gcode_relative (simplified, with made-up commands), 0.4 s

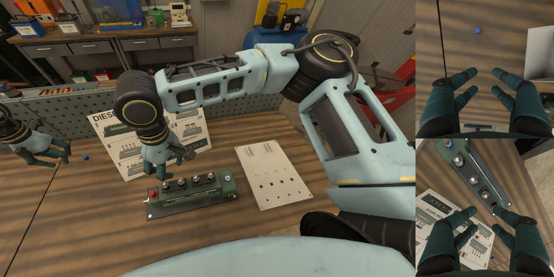R 329 52 243, 0 1 -100, -79 61 0, 26, tips 19 -21 131, 19 21 131, -19 21 131, -19 -21 131. L 496 457 153, 3 0 -100, 9 -100 1, 24, tips 19 20 131, 19 -20 131, -19 -20 131, -19 20 131. Base. Head -13 52. Camera 128 -14 597, 60 -14 -78, -22 -98 0

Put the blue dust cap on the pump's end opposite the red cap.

T1 G91 G1 X3.2 Y-91.9 Z1.7 A0.0 B0.0 C0.0 S25.5
T2 G91 G1 X39.3 Y13.3 Z-43.1 A0.1 B-0.9 C1.3 S28.8
T2 M100 (thumb) 0.0 1.0 0.1
